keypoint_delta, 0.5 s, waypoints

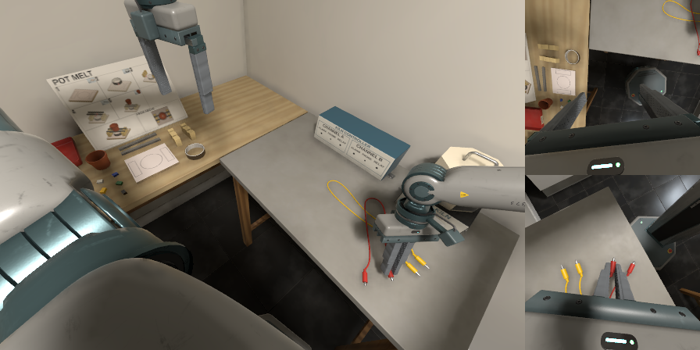R 331 577 177, 1 94 -34, -100 0 -3, 11. L -171 243 438, 0 100 0, 82 0 -57, 128. Camera 1486, 0 76 65, 100 0 0

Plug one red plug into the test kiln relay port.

R506483534533501529564501507 L500500500
